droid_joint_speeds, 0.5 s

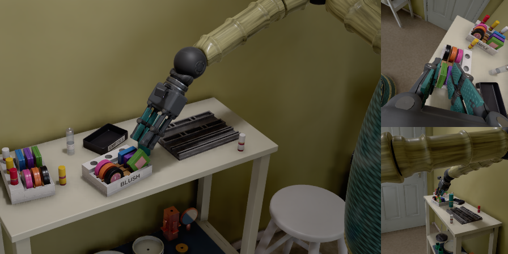R joints 103 35 67 110 100 30 -8, 721 76 120, 16 64 -75, 97 -25 0, 25. Torso joints 607. Base. Camera -5 1143 953, 41 -75 -52, -85 -52 6

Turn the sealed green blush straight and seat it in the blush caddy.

[-0.03, -0.03, -0.02, -0.02, -0.04, -0.04, 0.02, 0.78, 0.000, 0.000, 0.000, 0.000]
